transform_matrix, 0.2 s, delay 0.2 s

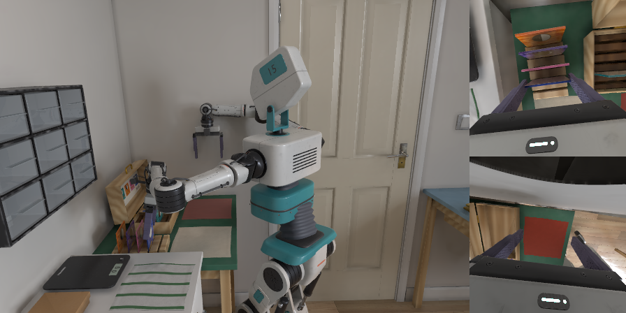R 567 -31 261, 0 0 -100, -72 -69 0, 128. L 355 475 98, 14 16 -98, 76 -65 0, 108. Base. Camera -696 998 700, 69 -67 -27, -70 -71 -3
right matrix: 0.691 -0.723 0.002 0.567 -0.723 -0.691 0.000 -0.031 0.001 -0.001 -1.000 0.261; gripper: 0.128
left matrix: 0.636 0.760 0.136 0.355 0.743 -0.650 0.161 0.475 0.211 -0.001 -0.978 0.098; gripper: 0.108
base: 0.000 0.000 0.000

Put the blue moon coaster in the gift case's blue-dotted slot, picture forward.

left matrix: 0.636 0.760 0.135 0.355 0.742 -0.650 0.160 0.475 0.210 -0.002 -0.978 0.154; gripper: 0.101
